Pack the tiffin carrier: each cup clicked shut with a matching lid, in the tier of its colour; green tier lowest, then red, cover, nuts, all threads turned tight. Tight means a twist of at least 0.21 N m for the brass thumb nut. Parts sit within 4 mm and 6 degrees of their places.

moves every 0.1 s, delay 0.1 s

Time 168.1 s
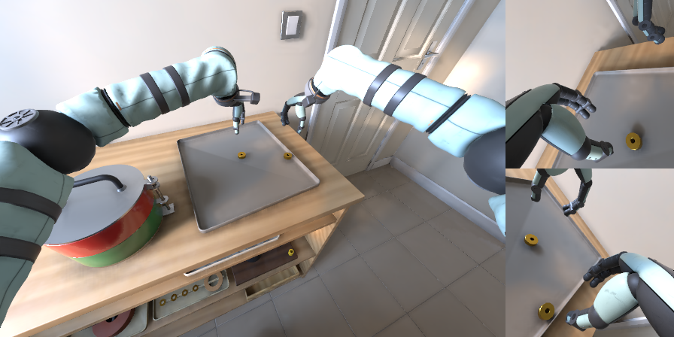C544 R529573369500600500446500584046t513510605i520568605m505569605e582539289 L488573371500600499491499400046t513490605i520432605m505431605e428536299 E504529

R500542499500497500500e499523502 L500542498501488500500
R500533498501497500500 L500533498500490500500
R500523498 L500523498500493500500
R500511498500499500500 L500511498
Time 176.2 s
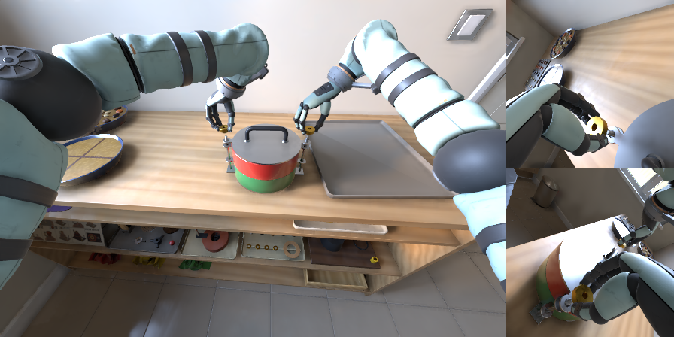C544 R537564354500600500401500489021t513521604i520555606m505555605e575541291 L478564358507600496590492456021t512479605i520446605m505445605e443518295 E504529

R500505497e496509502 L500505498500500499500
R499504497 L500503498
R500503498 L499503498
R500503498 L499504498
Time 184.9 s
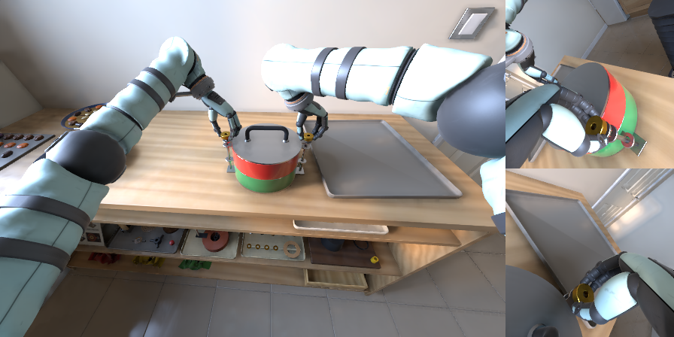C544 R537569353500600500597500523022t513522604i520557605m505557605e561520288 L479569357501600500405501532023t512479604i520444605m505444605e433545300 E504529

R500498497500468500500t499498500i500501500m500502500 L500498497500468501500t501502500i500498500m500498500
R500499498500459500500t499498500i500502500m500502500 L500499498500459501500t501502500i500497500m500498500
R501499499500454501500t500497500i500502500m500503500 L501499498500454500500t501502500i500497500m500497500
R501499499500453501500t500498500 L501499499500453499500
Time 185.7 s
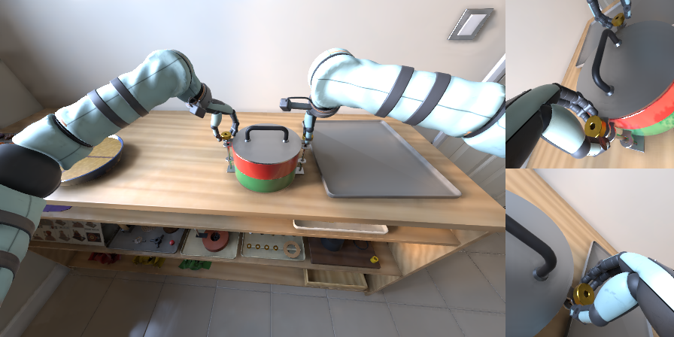C544 R537569353500600500517500599031t513518604i520562605m505562605e592533284 L479569357500600500434500425031t513483604i520439605m505439605e409545294 E504529

R501499499499452500500 L500498499500452500500
R500499500499452501500i501500500 L500498499500452500500
R500499500500452501500 L500498499500452500500
R500499499500452500500m501500500 L500498500500451500500
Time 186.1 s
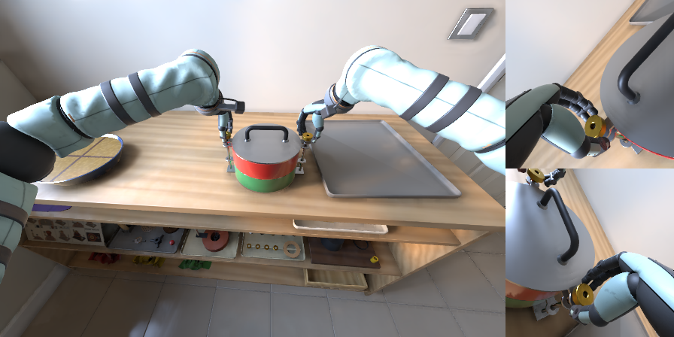C544 R537569354500600500447501585031t513517604i520562605m505562605e598542282 L479569357500600499499499400032t513483604i520439605m505439605e415536296 E504529

R499499499500452500500 L500498500500451501500
R499499499500452500500 L500498499500452501500
R499499499500453500500 L499498498500453500500
R498499498501460500500 L499498498500460500500
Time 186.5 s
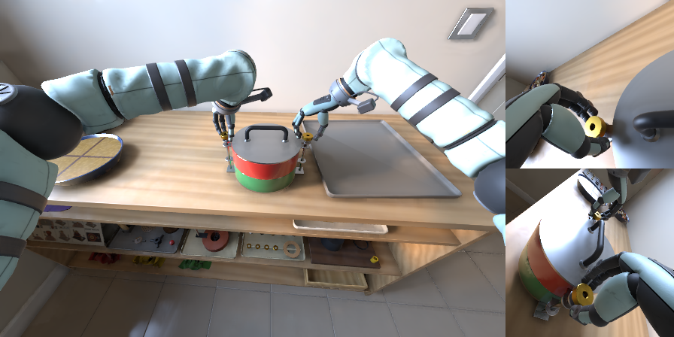C544 R537569354500600500404500528031t513517604i520562605m506562605e589547287 L479569357500600500566500425032t513483604i520439605m505439605e432526297 E504529

R498498498501470500500 L500498498501470501500
R498498497500483499500 L500497498501483500500
L499497498500494500500
hold
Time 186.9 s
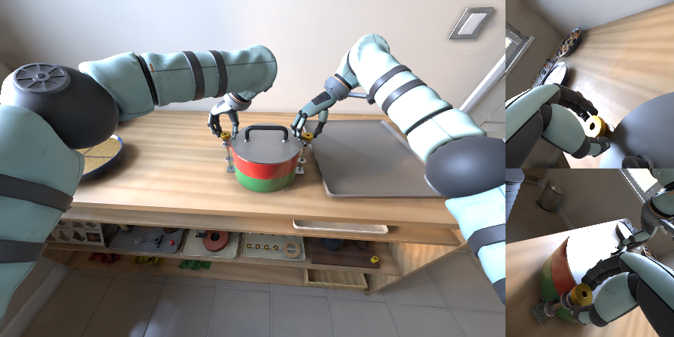C544 R536569354499600500401499483031t513517604i520562605m506562605e574543292 L479569357500600500593500462032t513483604i520439605m505439605e446522296 E504529

L500499498
hold
hold
R500498498501504500500t500505500i500494500m500495500 L500499498500504500500t500495500i500505500m500505500
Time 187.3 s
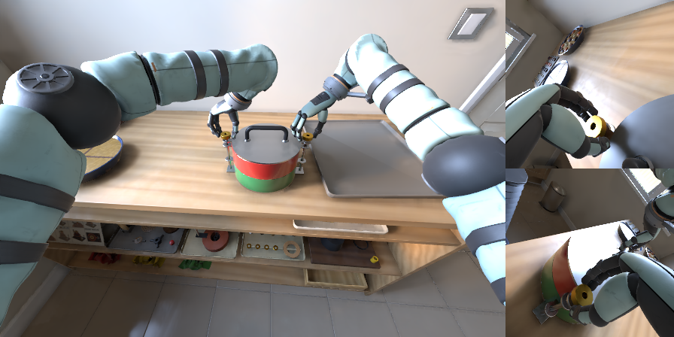C544 R536569354500600500402500482032t513517604i520562605m506562605e573543292 L479569357500600500593500463032t513483604i520439605m505439605e446522297 E504529

R501498498501509500500 L500499497500510500500
R501498498500521500500m500495500 L500499497500521500500i500505500m500505500
R500498498500533500500i499498499m500499499 L500499497500532499500t500499500i500501500m500501500
R500498498500543500500t501510497i499495498m499497498 L500499498500543499500t501493498i499504499m500504498
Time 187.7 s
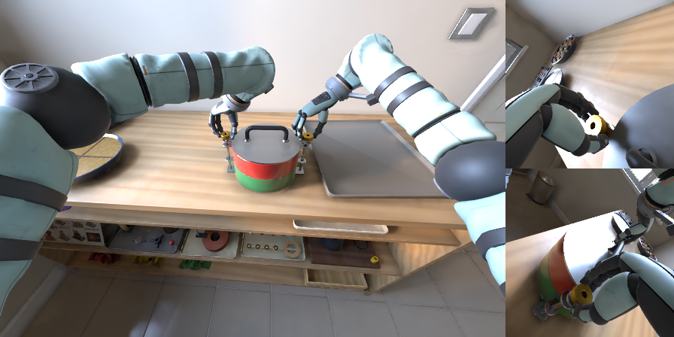C544 R537569354500600500400500499024t512520604i521558606m506557605e580545290 L479569357500600500585500448025t513479604i520442606m505441606e441522297 E504529

R500498497500550500500t503517495i499493498m499494497 L500498498500550500500t501486496i499507498m500507497
R500498497500553501500t503517495i499492498m499494498 L500498498500553500500t501484495i499509497m500509496
R499498498501553501500t504517495i499490498m500493498 L500498498500554499500t501484495i499510497m500510496e460527495
R499498498501553500500 L499497498500554499500i499509498
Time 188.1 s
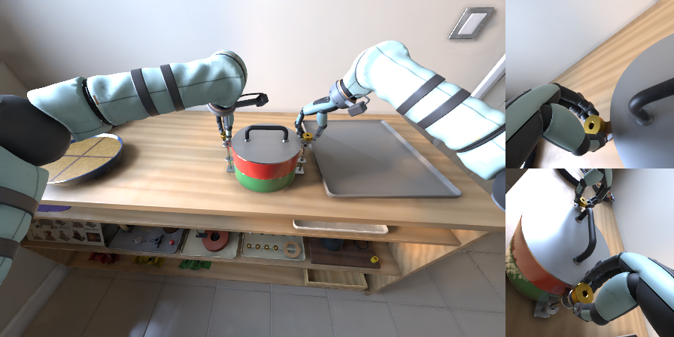C544 R537569354501600499424501565021t511523604i520557605m505556604e596545283 L480569357500600500530500405022t513477604i520443605m505442605e421531297 E504529

R499498497500553500500 L500497498500554500500m500510497
R499498498500553501500t505517495m500493498 L500498498500554500500
R499498498500554500500 L500498498500554500500t502483495
R499498498500554499500 L500497498500554500500
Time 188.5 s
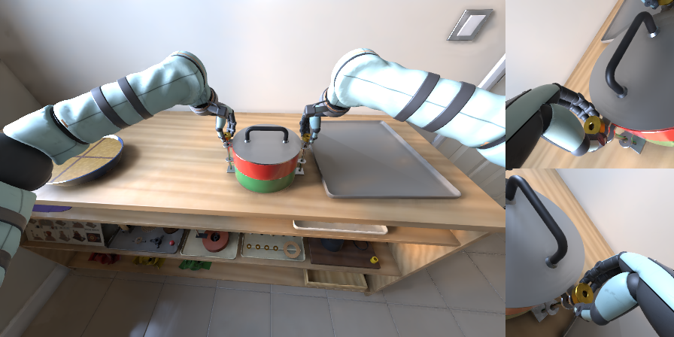C544 R537570354499600499494501600020t510522604i521556605m505555604e596536282 L480570357500600499451499413021t513477604i520444605m505443605e409542294 E504529

R499498498500553499500t506515496i498492498m500494498 L500498498500554499500
R499498498500554499500t506514496m500495498 L500498498500555499500
R499498498500553499500t506513497i498493498 L501497498501553500500t501485495i499506498m500508497
R499497498500545499500t505512497m500496499 L501497498501545500500t501486496m500507497
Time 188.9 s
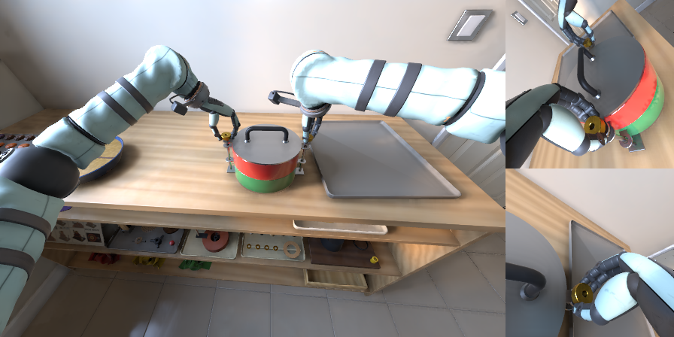C544 R537570354499600500568501573021t511522604i520556605m505555604e579525287 L479570357500600499403500476021t513477604i520445605m505443605e416549297 E504529

R499497499500534499500 L502497498501535500500t500486496i499505498
R499497499500519499500t505513497 L502497497501520501500t500485496
L502497497500507502500t500483495i499506498m500507497
Rt505514497i499492498m500494498 L501497497500502502500t500482494
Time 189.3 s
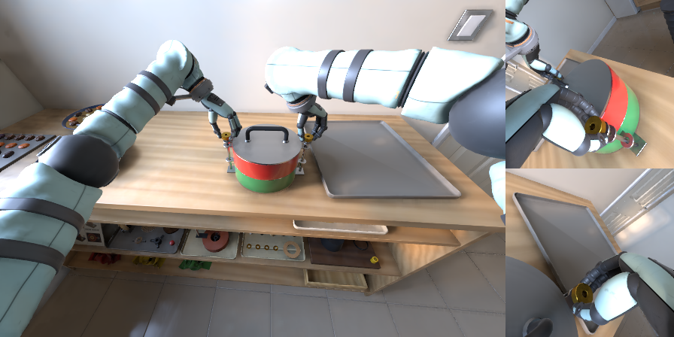C544 R537570354500600500595500530021t512522604i520557605m505556605e564521288 L479570357502600500404502526022t514478604i520445605m505444605e431546301 E504529

R500497499500500500500 L501497497t500481494
Lm500508497
Rt504509498i499494499m500496499 L501497497500499501500t500486496i500505499m500506498
R500498499499496500500t501503499i500498499m500499499 L501498498500496501500t500495499i500502500m500502500
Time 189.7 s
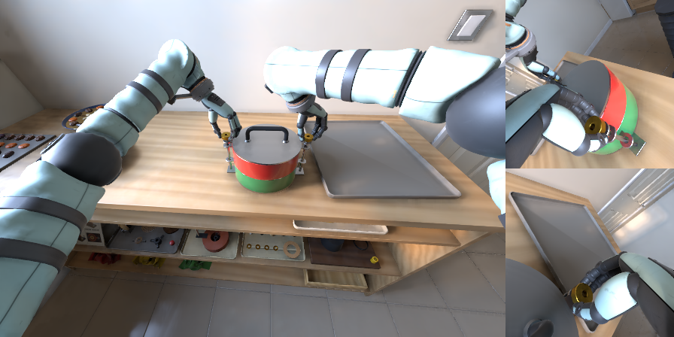C544 R537569353500600501596500529021t512522604i520557605m505556605e563521288 L479570357501600500404501528021t514478604i520445605m505444605e432545301 E504529

R500499499499490500500t500499500i500501500m500501500 L500498499501491501500t500501500i500499500m500499500
R500499499500479500500t500499500i500501500m500501500 L500498499501479501500t500501500i499499500m500499500
R500498499500467500500t500498500i500502500m500502500 L500498498500467501500t500501500i499498500m500498500
R500498499500457500500t500498500i500502500m500503500 L500499498500457501500t500502500i500498500m500498500
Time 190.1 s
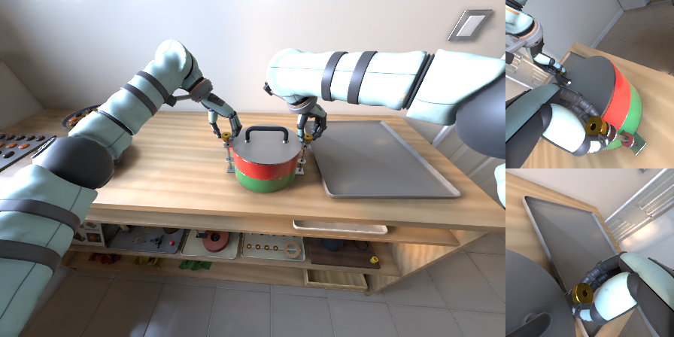C543 R537570354500600500590500545024t512521604i520558606m505557605e568521288 L479570357500600500401500512025t513480604i520443605m506442605e426547300 E504529

R500498499500450500500t500497500i500503500m500504500 L500499499500449500500t500502500i500497500m500497500
R501498499500447500500 L500499499500446500500
R502498499500447500500 L501499498500446500500t500501500i500499500
R502499499500447501500t501499500 L501498498500447500500t500501500i500499500
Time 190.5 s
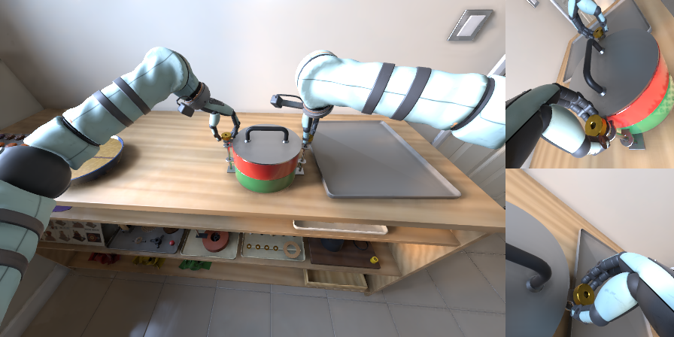C544 R537570354500600500538500593030t511518604i520562606m505561605e588530285 L479570357499600500418499443030t513482604i520440605m506439605e411546295 E504529

R501499499500446501500 L501498499501447499500
R501499500500446500500 L501498500501446499500i500499500
R500499500499447500500 L500498500500446500500
R500499500499447501500 L500498500500446500500
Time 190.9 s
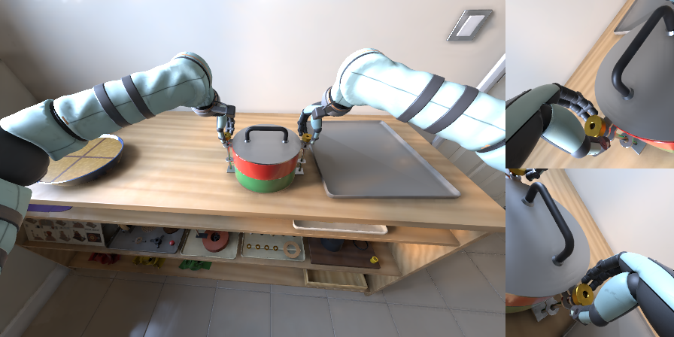C543 R537569354501600500459500591032t512517604i520562606m505562605e598541282 L479570357500600500485500401031t513483604i520439605m506438605e412537295 E504529

R500499500500446501500 L500498499500445500500
R499499499500446500500 L500498499500446501500
R498499499501448500500 L499498499500447501500
R498498498501455500500 L499497498500455501500
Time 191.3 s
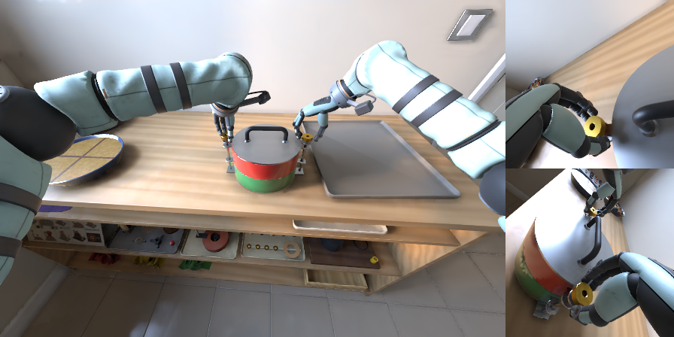C544 R537569354500600499406500534032t512517604i520562606m505562605e590547286 L479570358501600500561500421031t513483604i520439605m506438605e430526297 E504529

R498498497501466500500 L499497497500465500500
R498498497500481499500 L500497497500480500500
hold
L500498498
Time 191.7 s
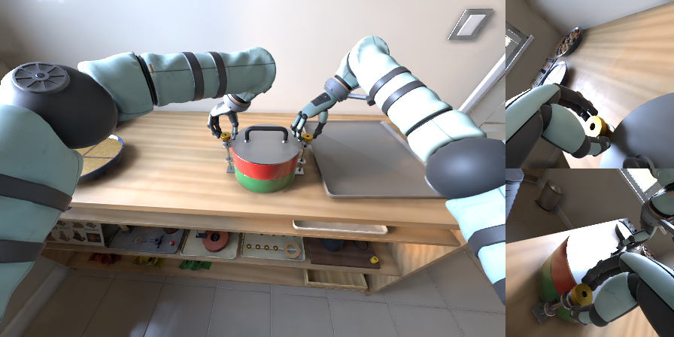C544 R537570354499600500401499483032t512517604i520562606m505562605e574544292 L479570357500600500593500463031t513483604i520439605m506438605e446522296 E504529

R500498497501500499500
hold
hold
R500499498500504500500t500503500i500496500m500498500 L499499498500504500500t500498500i500502500m500503500
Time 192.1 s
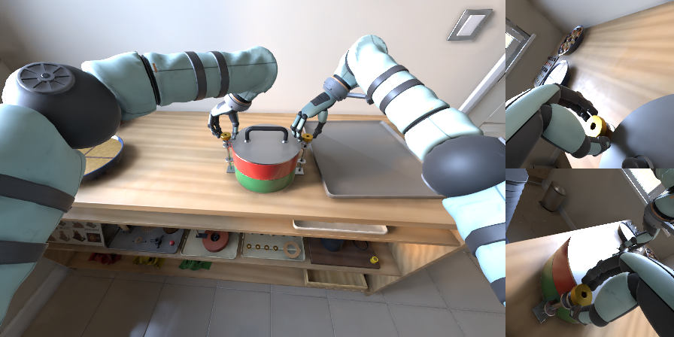C544 R537569354500600500402500482032t512517604i520562606m505562605e573543292 L479570358500600500593500463031t513483604i520439605m506438605e447522296 E504529

R500499498500510500500t500505500i500494500m500495500 L499499498500510500500t500495500i500504500m500505500
R500499497500521500500i500494500e525515494 L499498498500521500500i500504500m500505500
R500499497500533500500t500501500i500499500m500501500 L500498498500532500500t500499500i500499500m500501500
R500499498500543500500t501507498i499496498m500499499 L500499498500543499500t500494499i500501500m500503499
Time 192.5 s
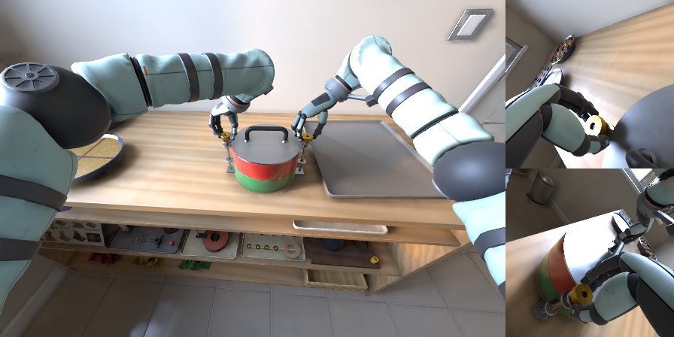C544 R537570354500600500400500499025t512520605i520558606m505558605e580546290 L479570357500600500585500448026t513480604i520442605m506442606e441522297 E504529

R500499498500549500500t502514496i499493498m500495498 L500498498500550499500t500488497i499505499m500506498
R500498498500552501500t503518494i499491497m500492497 L500498498500553500500t501485496i499507498m500508497
R499498498500553501500t503516495m500494498 L500499498500554500500t501485495i499508498m499509496
R499498498500553501500t504517495i498490497m500494498 L500498498500555500500t502485495
